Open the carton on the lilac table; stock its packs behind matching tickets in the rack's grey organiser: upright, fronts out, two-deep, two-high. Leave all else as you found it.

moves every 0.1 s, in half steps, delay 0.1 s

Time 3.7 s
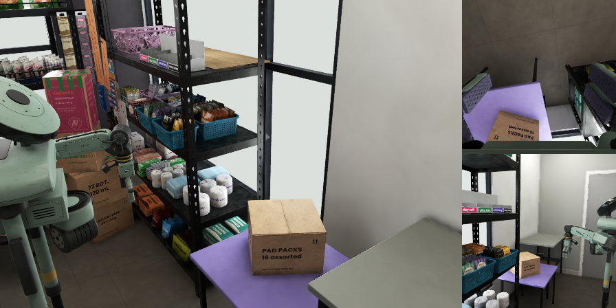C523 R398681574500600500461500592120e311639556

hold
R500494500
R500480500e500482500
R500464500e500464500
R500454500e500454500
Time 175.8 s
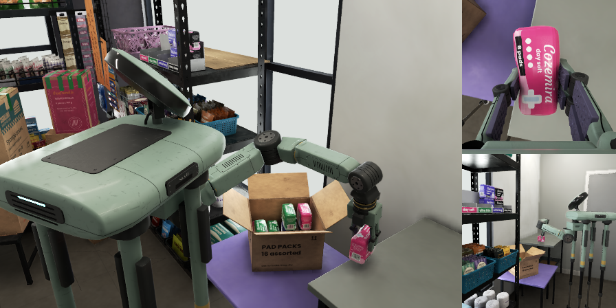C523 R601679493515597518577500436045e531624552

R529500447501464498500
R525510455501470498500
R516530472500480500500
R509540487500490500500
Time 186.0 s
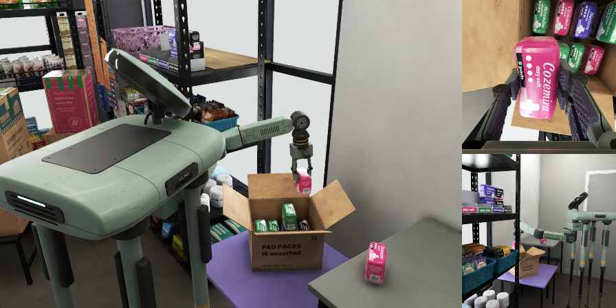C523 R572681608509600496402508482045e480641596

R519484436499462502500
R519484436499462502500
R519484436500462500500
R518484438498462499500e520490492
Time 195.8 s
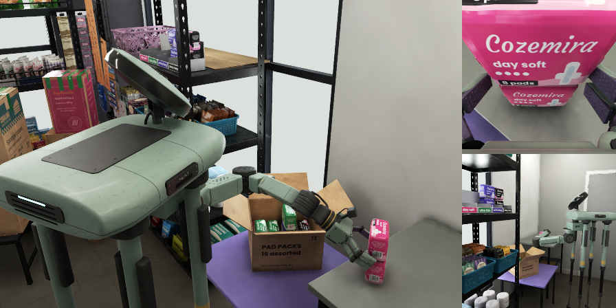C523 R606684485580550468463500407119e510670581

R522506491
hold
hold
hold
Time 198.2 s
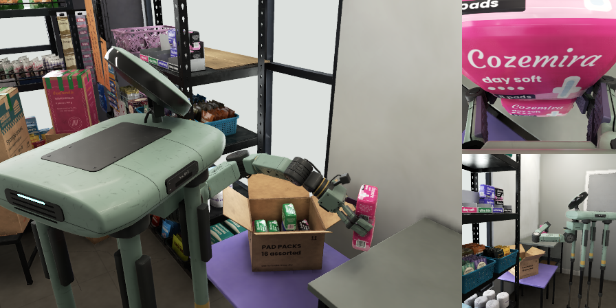C523 R596657490579549463458500409087e506655585

R416460547500512500500
R414460546501512498500
R416460547499512497500
R413458548498512499500
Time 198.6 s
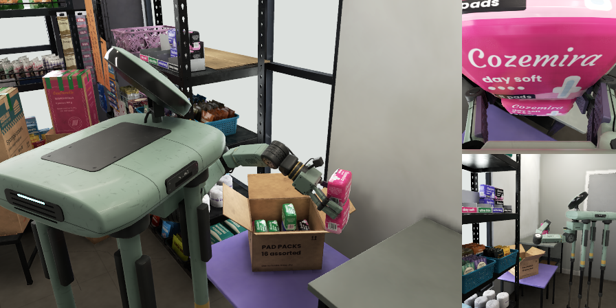C523 R575647502576548456450500414087e482657596

R416460547499512502500
R416460547500512500500
R416460547498512499500e428540508
R416458547498512499500e440542503
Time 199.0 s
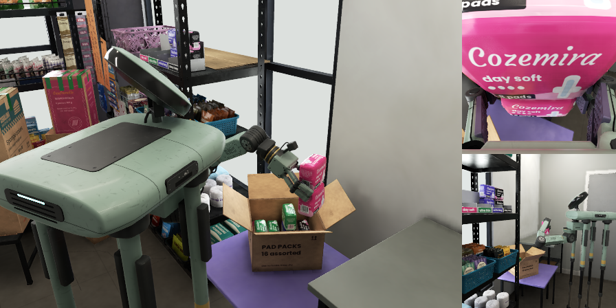C523 R559640510573548450443500418087e469660599

R416458547498512499500
R416458547500512500500
R418462546500512500500
R421462545498512499500
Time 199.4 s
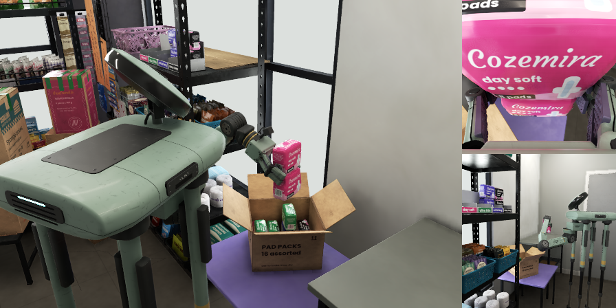C523 R541631520569547444437501423087e456667599

R437470535498508499500
R456478525500506500500
R478488513499504502500
hold
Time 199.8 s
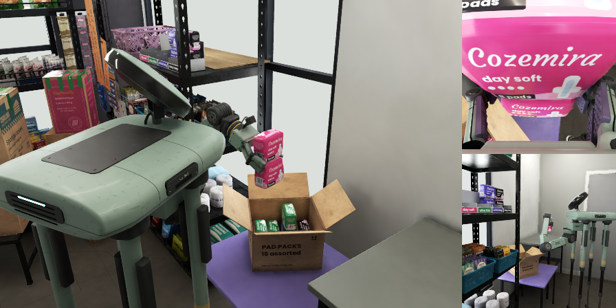C523 R528625527566546440432501426087e448670598

R501500503
hold
hold
hold
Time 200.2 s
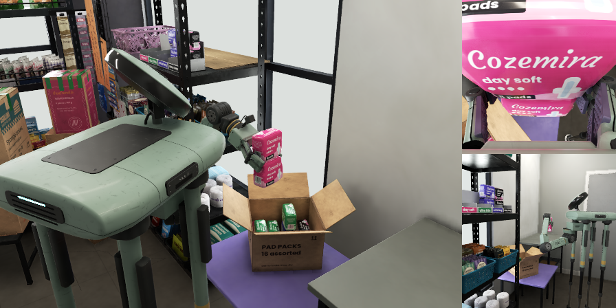C523 R528625527565546440432500426087e448670598

hold
hold
hold
hold
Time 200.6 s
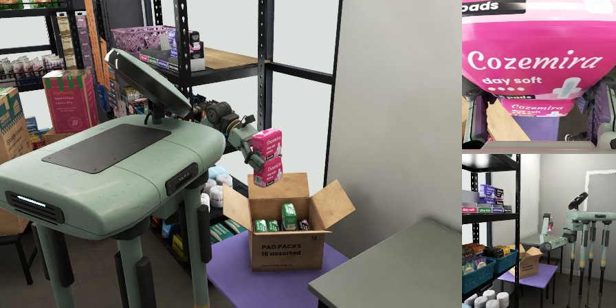C523 R528625527565546440432500426087e448671598

hold
hold
hold
hold
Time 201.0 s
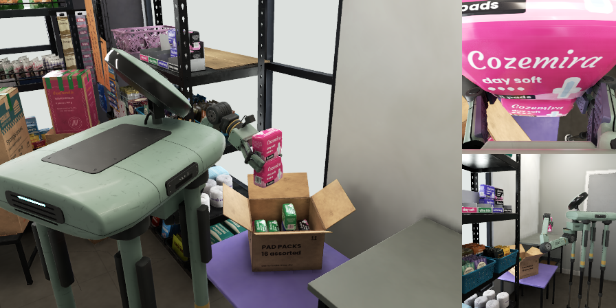C523 R528625527565546440432500426087e448671598

hold
hold
hold
hold
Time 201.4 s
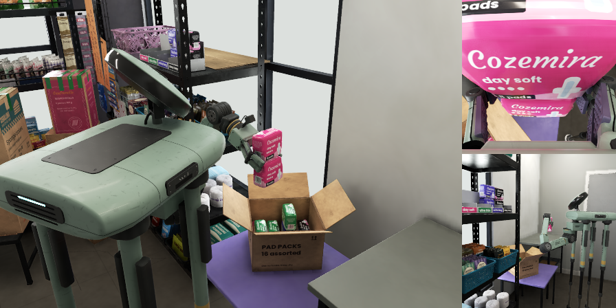C523 R528625527565546440432500426087e448671598

hold
hold
hold
E507493
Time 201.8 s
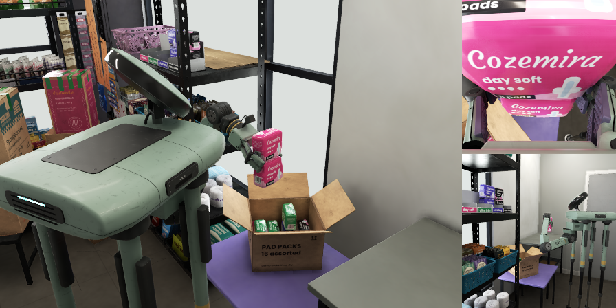C523 R528625527565546440432500426087e448671598

E528471
E560438
E592406
E613385
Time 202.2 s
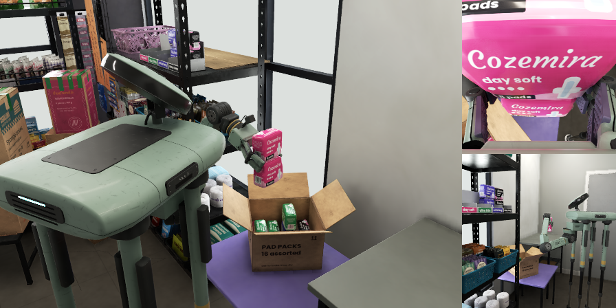C523 R528625527565546440432500426087e448671598

E616382
E602396
E571428
hold
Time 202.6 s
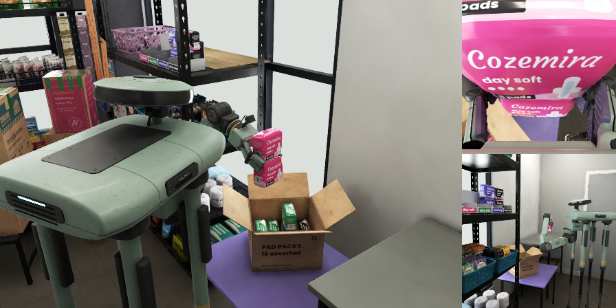C523 R528625527565546440432500426087e448671598

hold
hold
hold
hold
hold
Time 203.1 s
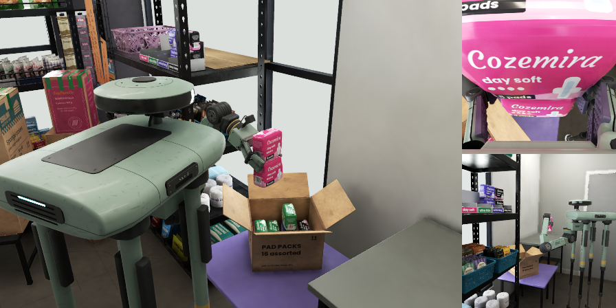C523 R528625527565546440432500426087e448671598

hold
B500501500
B501503500
B502505500
B504508500
B505511500
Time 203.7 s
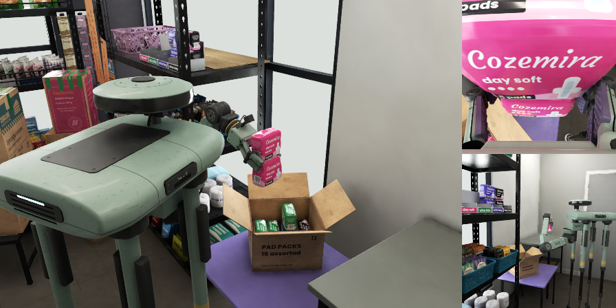C523 R527625529565546440432500426087e447671599

B506513500
B507516500
B508518500
B509521500
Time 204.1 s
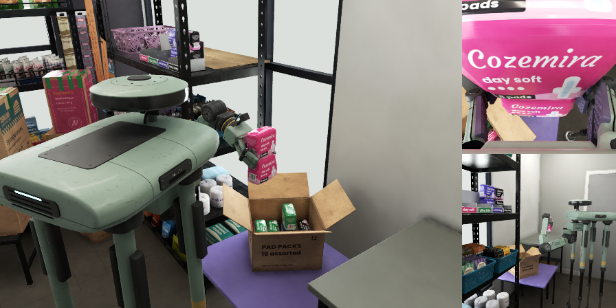C523 R523625534565546440432500426087e443670605

B510523500
B511525500
B512527500
B512529501
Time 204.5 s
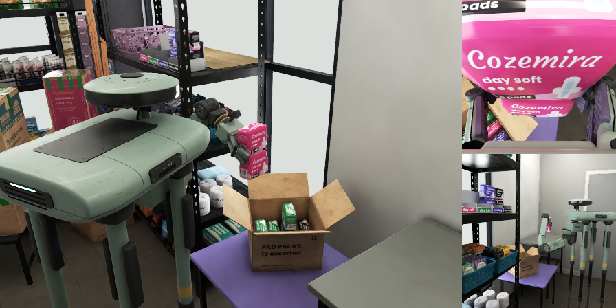C523 R515625543565546440432500426087e435670614

B513532501
B514534500
B516536500
B516536500
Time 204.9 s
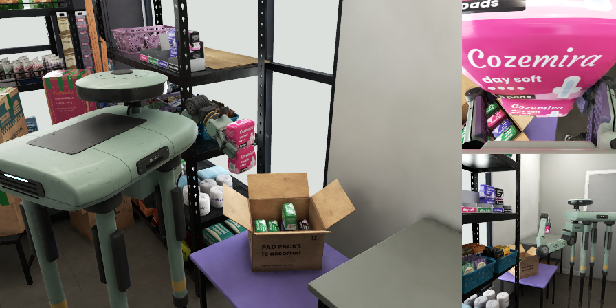C523 R505625556565546440432500426087e425670626

B516538500
B517540500
B518541500
B519543500
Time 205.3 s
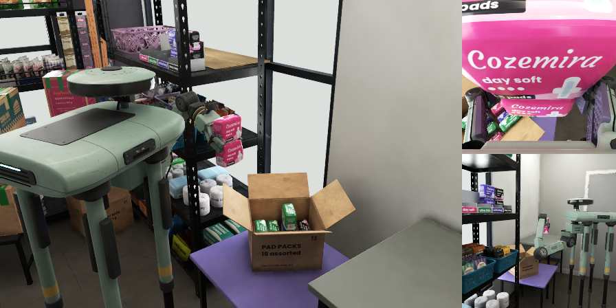C523 R495625568565546440432500426087e417671636

B519544500
B519545501
B519545501
B519545500
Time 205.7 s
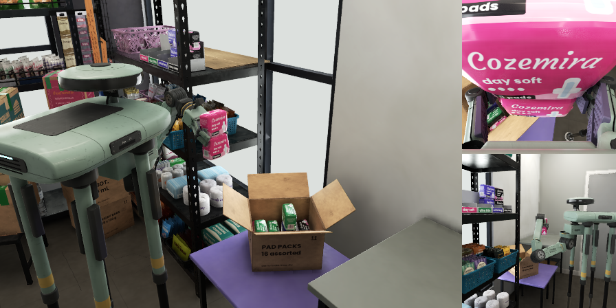C523 R482625584565546440432500426087e404670652

B520547500
B520547500
B521547500
B521547500
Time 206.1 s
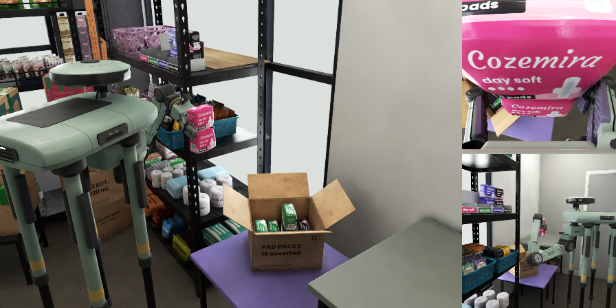C523 R467625603565546440432500426087e386671673

B520546501
B520546500
B519546500
B519546500
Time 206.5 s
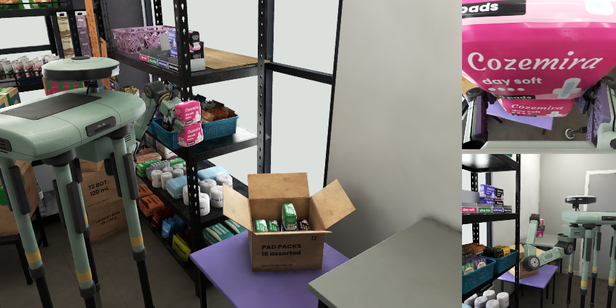C523 R454625617565546440432500426087e376671686

B519544501
B519544500
B518542500
B518541500
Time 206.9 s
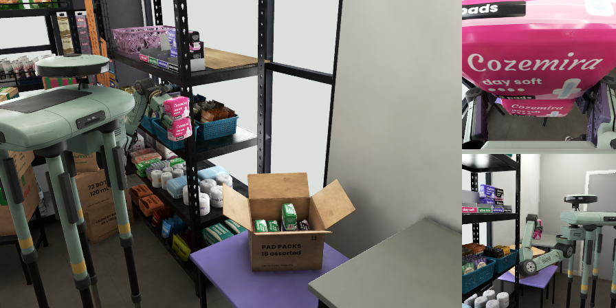C523 R441625634566546440433500426087e362671702

B518540500
R500500500 B517540500
B516538500
B515536501
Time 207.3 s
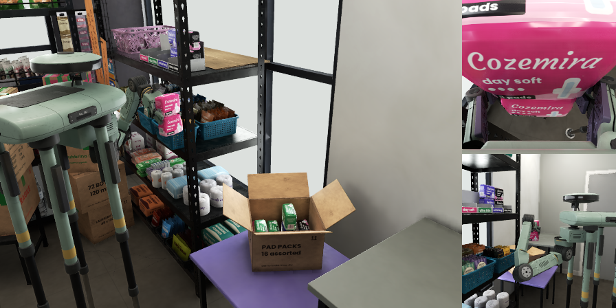C523 R429625648565546440433500426087e350671716

B515533501
B514532500
B513530500
B512528500
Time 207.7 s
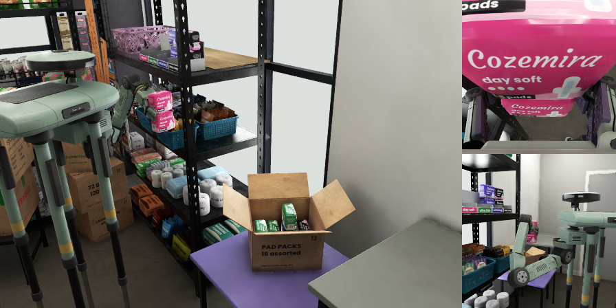C523 R418625661566546440433500426087e338671731

B511526500
B510523500
B509521500
B508519500
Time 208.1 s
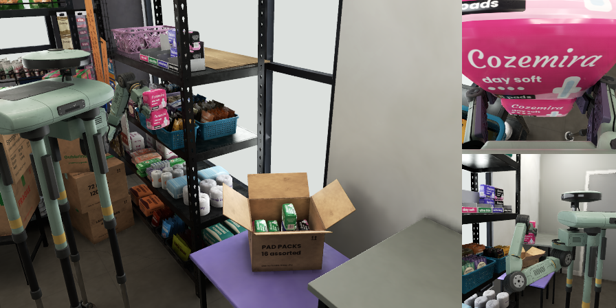C523 R411625670566546440433500426087e331671740

B507516500
B506514500
B505511500
B504509500
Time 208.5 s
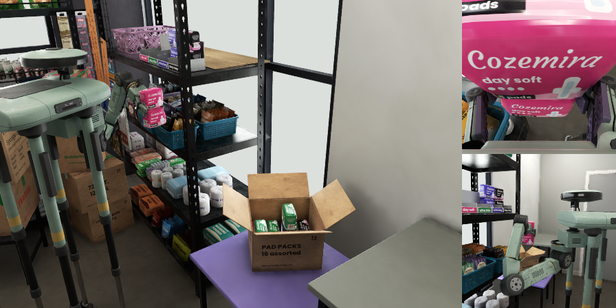C523 R407625675566546440433500426087e326671745

B502506500
B501503500
hold
hold
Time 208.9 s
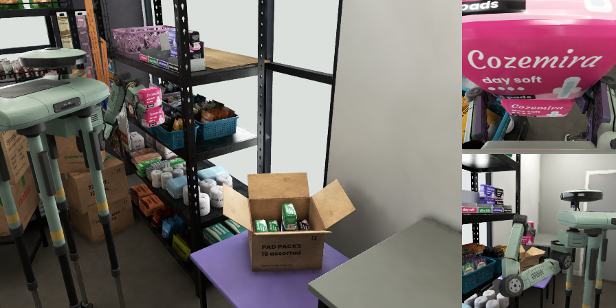C523 R406625676566546440433500426087e325671746

hold
hold
R487480521500490500500
R474460543500480500500
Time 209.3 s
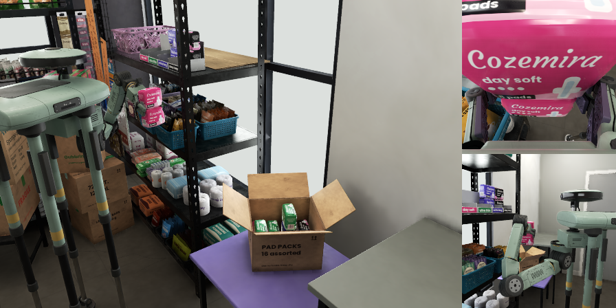C523 R405624678567546442435500424087e324669746

R461444559500472500500
R457436569500468500500
R455434575500466500500
R453432575500464500500
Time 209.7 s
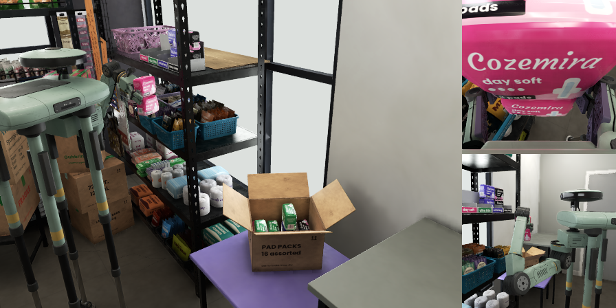C523 R396611692578546458453500412087e310660745

R454432577500464500500
R456434578500464500500
R457434580500464500500
R455434581502464499500
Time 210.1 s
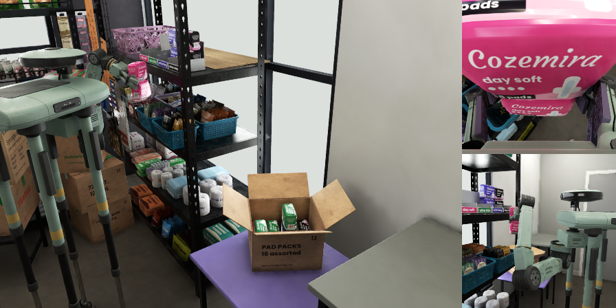C523 R387598707586546478475499403087e300652741

R457436580502464499500
R457436585500464500500e465450473
R459438584500464500500e472448473
R459438586500464500500e476450473
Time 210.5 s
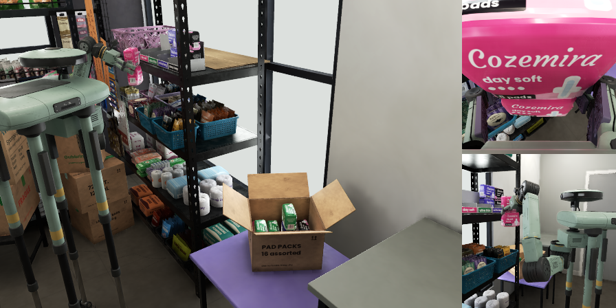C523 R378584725589546500501499400087e290641735

R458436587502464499500
R458438587502462499500
R460440588502462499500
R461438589500464500500
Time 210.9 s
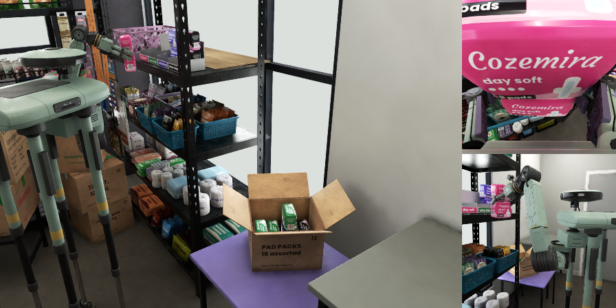C523 R369571743585546524527500404087e286629729

R461440589500464500500
R464446582502466499500
R472456568502470499500
R479468550502478499500
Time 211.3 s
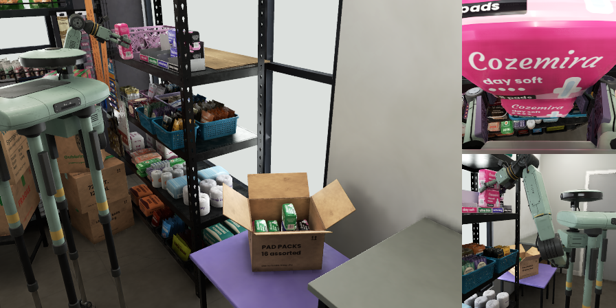C523 R360559761577546543549499413087e285617722

R490482528
hold
hold
hold
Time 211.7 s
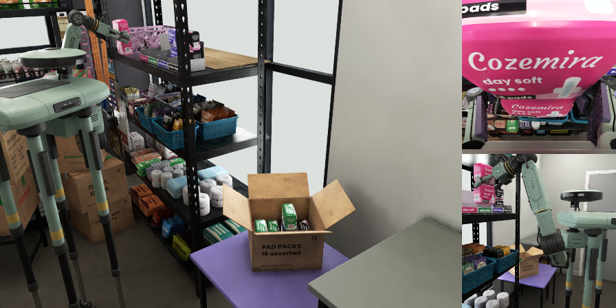C523 R358556765574546549555500417087e286612720

R500500500500498500500
hold
hold
R527500517
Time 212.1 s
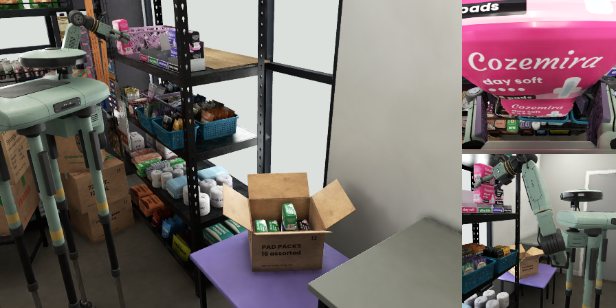C523 R358556766574546550556500417087e286612720

R553500534
R577500551
R584498558e562484529
R590500561
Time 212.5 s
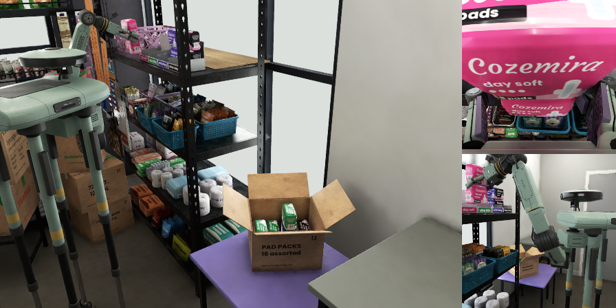C523 R373556775574547549556499417087e295609724

R592500562
R586502556
R577504551501500502500
R563516543500500504500e566498523
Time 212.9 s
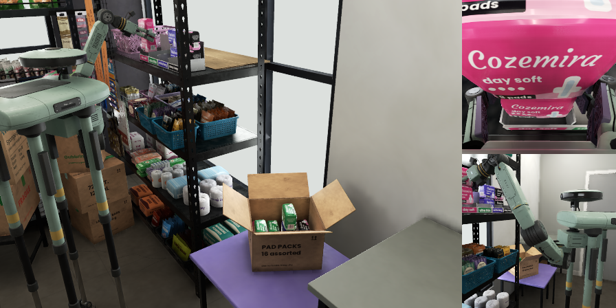C523 R391557788573547549556500417087e310605728

R548524532496500506500e557510524
R537532526496500506500
R527534519496498506500
R517532510
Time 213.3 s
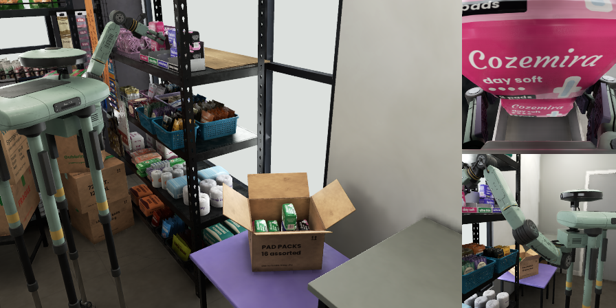C523 R399562793571552548556500417087e318606732

R508524503499500503500
R501514502
R500506500
hold
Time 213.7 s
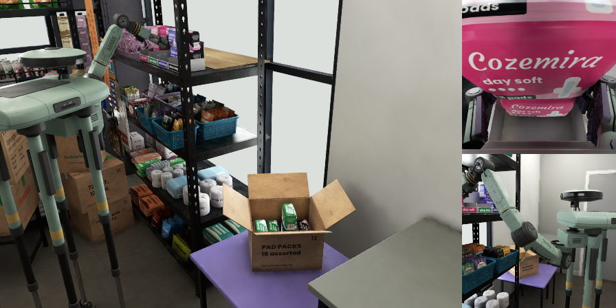C523 R401566794570553547556500417087e318609733

hold
hold
hold
hold
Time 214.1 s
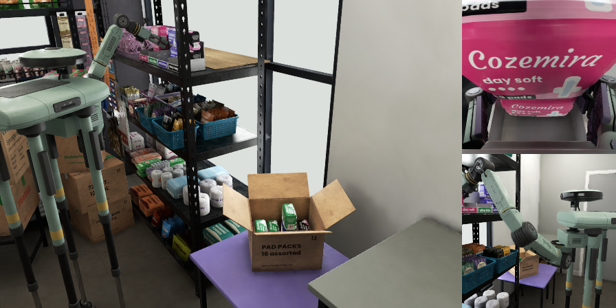C523 R401567794570553547556500417087e318609733

hold
R500500500500500500520
hold
hold
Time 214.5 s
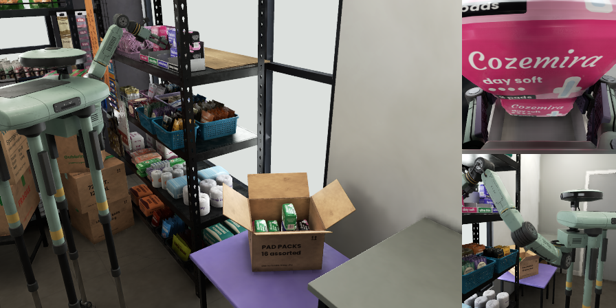C523 R401567794570553547556500417087e318609733

hold
hold
hold
hold
hold
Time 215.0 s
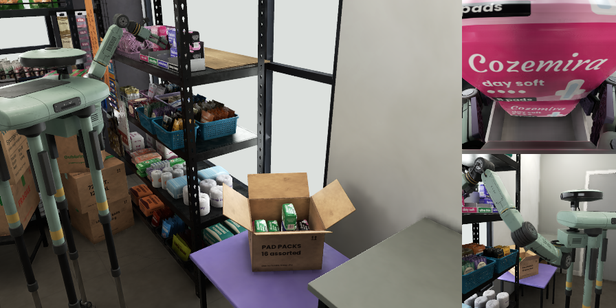C523 R401567794570553547556500417098e318609733

hold
hold
hold
hold
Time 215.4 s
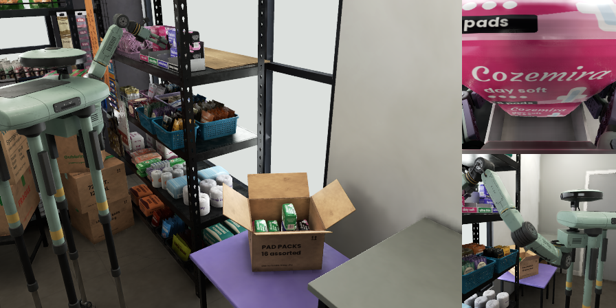C523 R401567794570553547556500417107e318609733

hold
R488498492
R471498482
R457496474
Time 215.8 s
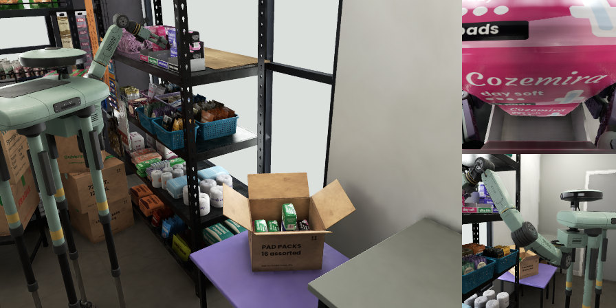C523 R400566793570553547556500417107e317609733

R456496471
R453494470
R450494468
R440490460
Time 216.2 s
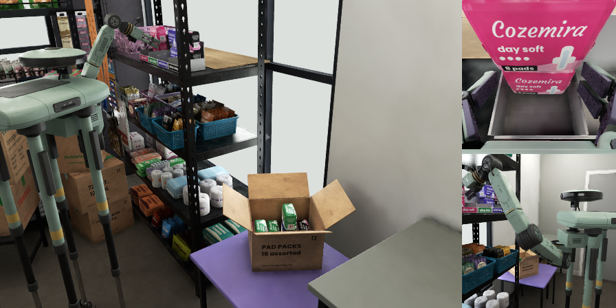C523 R391565787570553548556500417107e309610732

R428488452
R420484446e453506480
R419484445
R419486445
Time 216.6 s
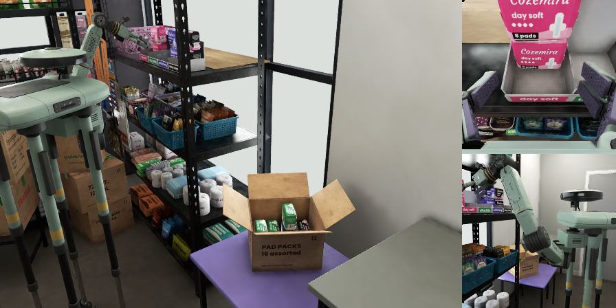C523 R374562776570553548556500417107e296612727

R418486443
R418484443
R422484448
R436488459
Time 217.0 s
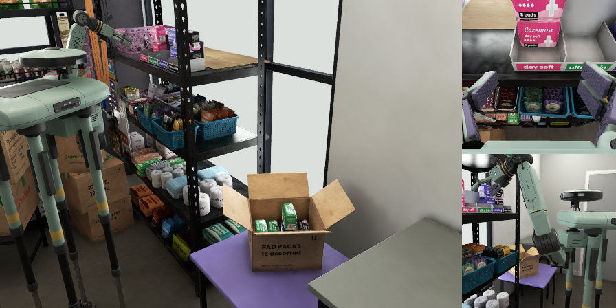C523 R358560765570553548556500417107e289612722

R450492468e467494468
R473496481e474494474
Re488496486
hold
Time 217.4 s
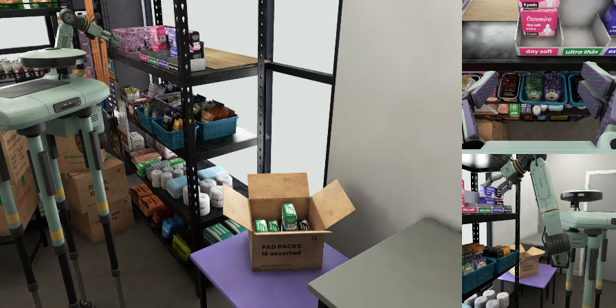C523 R347558758570553548556500417107e281612716

hold
hold
E488511
E463537
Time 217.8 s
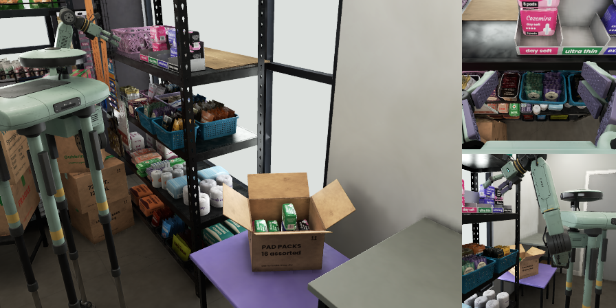C523 R348558758570553547556500417107e282611716

E430572
E400602
E384619
E385617
